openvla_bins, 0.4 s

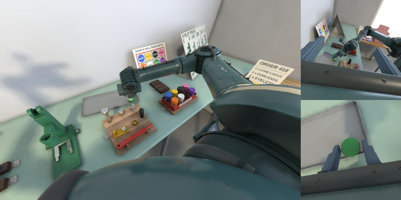R -118 -38 606, -16 21 96, 96 -20 20, 47. L -399 -121 175, 82 -35 45, 58 53 -63, 110. Base. Head -36 45. Camera 468, 0 -71 -70

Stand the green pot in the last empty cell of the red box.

128 128 128 128 128 128 96 128 128 128 128 128 128 255 128 128 128 128 128
